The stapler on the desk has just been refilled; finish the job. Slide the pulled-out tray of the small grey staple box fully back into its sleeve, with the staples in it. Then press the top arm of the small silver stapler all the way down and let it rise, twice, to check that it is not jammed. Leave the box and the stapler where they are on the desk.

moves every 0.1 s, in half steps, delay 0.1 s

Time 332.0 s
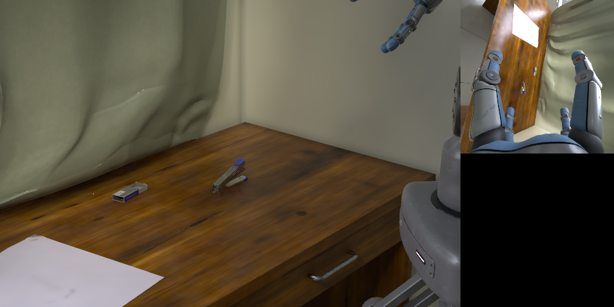C521 R557562570416555496471461587126t500427623i572500623m500572623r428500623e589513508

hold
R500502502
R500512502e500514500
R500526500e500528498
R500538500e500540498
R500546500e500542502
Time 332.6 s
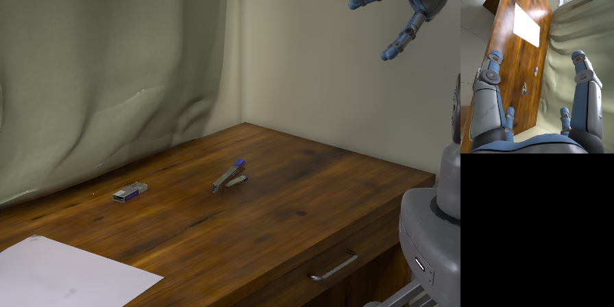C521 R557567570416555496471461587126t500427623i572500623m500572623r428500623e589516508

R500548502e500542502
R500542502e500542500
R500542500e500542500
R500540500e500542500
R500538500e500542500
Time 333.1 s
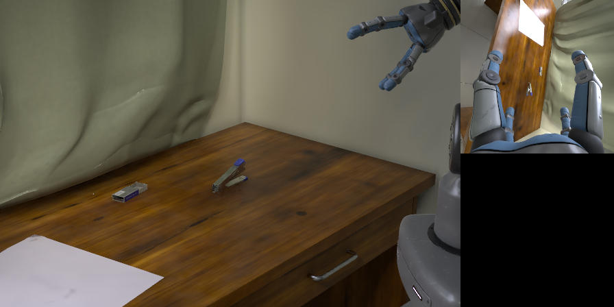C521 R557580570416555496471461587126t500427623i572500623m500572623r428500623e589527509

R500538500e500542500
R500538502e500542500
R500538502e500542500
R500540500e500542500
R500540500e500542500
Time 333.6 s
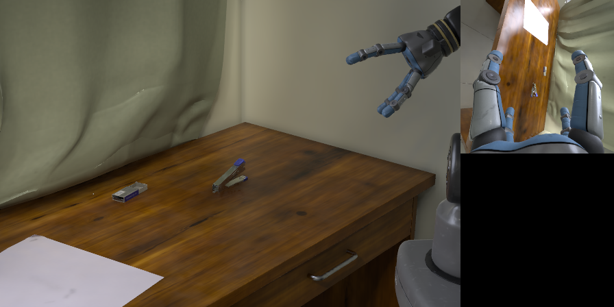C521 R557591570416555496471461587126t500427623i572500623m500572623r428500623e589539509

R500538500e500542498
R500528502e499542496
R500514502e499530496
hold
hold
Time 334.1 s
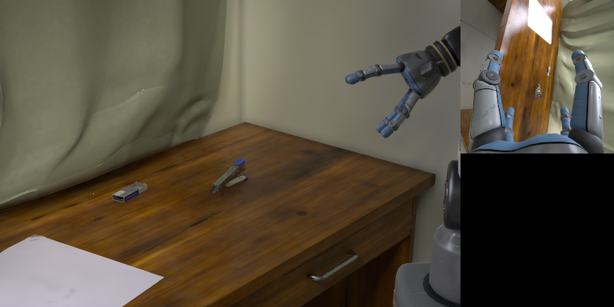C521 R557598570416555496471461587126t500427623i572500623m500572623r428500623e589550508

hold
hold
hold
R483504506496506499500t500509500i490500500m500490500r510500500
R465506515489512499500t500512500i488500500m500488500r512500500
R448508523483516498500t500511500i489500500m500489500r511500500
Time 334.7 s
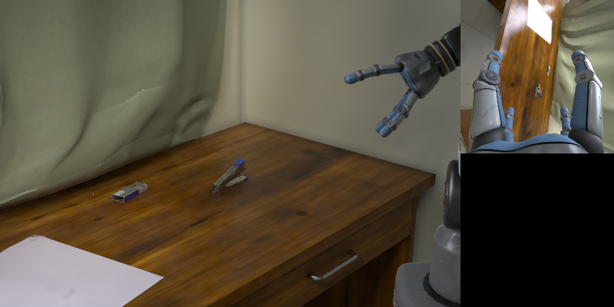C521 R555599571416555497472462588126t500429623i571500624m500571624r429500624e589549508

R433512529479522497500t500509499i490500499m500490499r510500499
R415516538475530498500t500506500i490500500m500490500r510500500
R400518544471536499500t500505500i491500500m500491500r509500500
R394520547469538499500t500505500i495500500m500495500r505500500
R394522547469538501500t500505500i500500499m500500499r500500499
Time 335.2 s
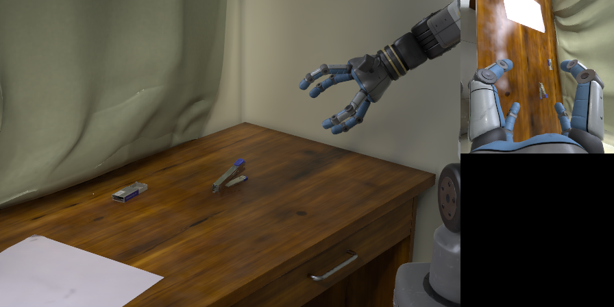C521 R535603580418557505494483598096t500444623i553500623m500553623r447500623e591549513

R394524547469538501500t500500501i494500500m500494500r506500500
R396526545468538504500t500501500i498500500m500498500r502500500
R396528545468538506500t500499500
R396530546470540505500t500506500i492500500m500492500r508500500
R396532546470540505500t500503500i501500500m500501500r499500500
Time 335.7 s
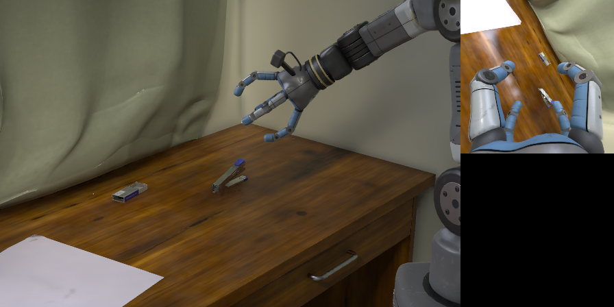C521 R505610592420558516528513595088t500447624i549500623m500549623r451500623e584551529

R398536544471538507500
R398538544471538509500
R400540544472540511500
R401544543472540511500
R403548543472538511500
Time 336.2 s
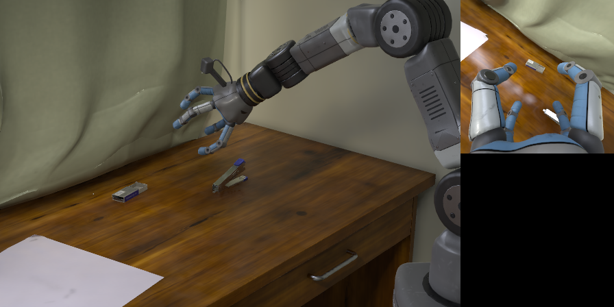C521 R477620604424559528557540571086t500450624i549500623m500549623r451500623e565560543

R411548541476536512500
R422546536478534512500
R437540530482528511500
R451534525487520507500
R467524516495510503500
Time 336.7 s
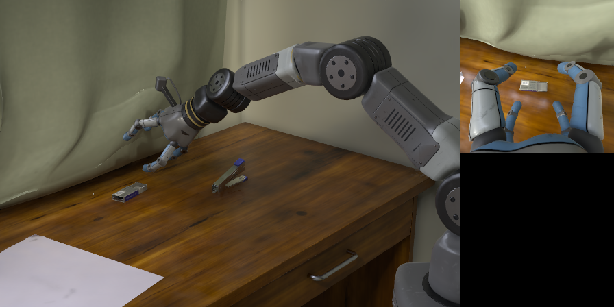C521 R454634614428559537570560540086t500450624i550500623m500550623r450500623e547579552

R480516511499504502500
R491506506
hold
hold
hold
hold
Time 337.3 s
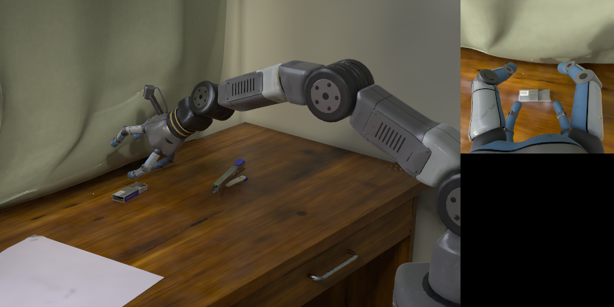C521 R449638616429559539570562535086t500450624i550500623m500550623r450500623e542587554

hold
R504496499
hold
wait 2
R494500500502500500500
R485506498503500497500
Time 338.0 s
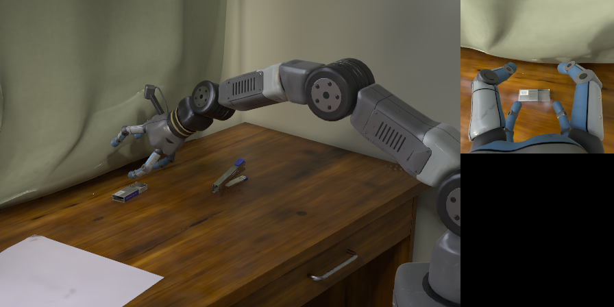C521 R449638616429558539570562535086t500450624i550500623m500550623r450500623e542587554

R478512495505500497500
R474514494505500497500
R472518495505500497500
R474524494505500497500
R478524495504500499500
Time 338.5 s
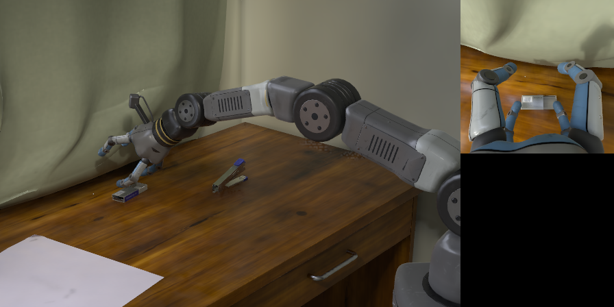C521 R442642615431559541572558538086t500450624i550500623m500550623r450500623e538596554

R487522497
R494518500
R498514499t500499500
Rt500503500i494500500m500494500r506500500
R504502499i495500500m500495500r505500500
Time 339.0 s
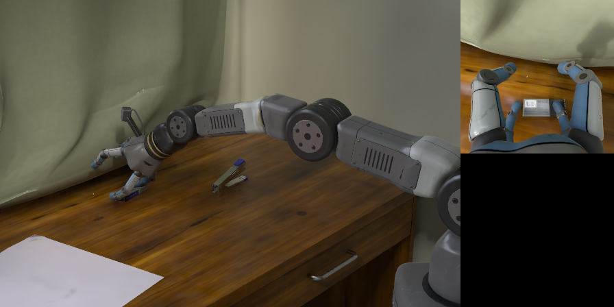C521 R439648614431559542572558538086t500450624i550500623m500550623r450500623e535604554

R504502499t500504500
R504502499t500503500i496500500m500496500r504500500
R503500497t500503500
R503498497t500504500i496500500m500496500r504500500
R504500499t500505500
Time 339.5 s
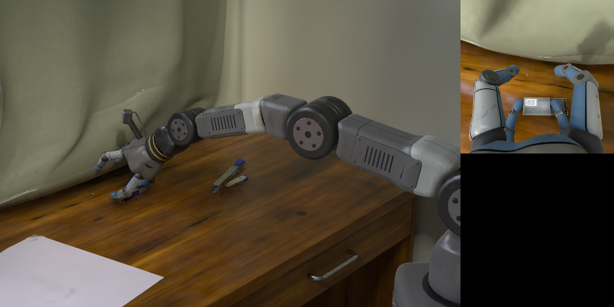C521 R439649614431559542572558538075t500455624i543500623m500543623r457500623e535603554

R504500499t500503499i495500499m500495499r505500499
Rt500503499i494500499m500494499r506500499
Rt500501500i499500500m500499500r501500500
R507498496499500496500
R515498492496500491500m500501500
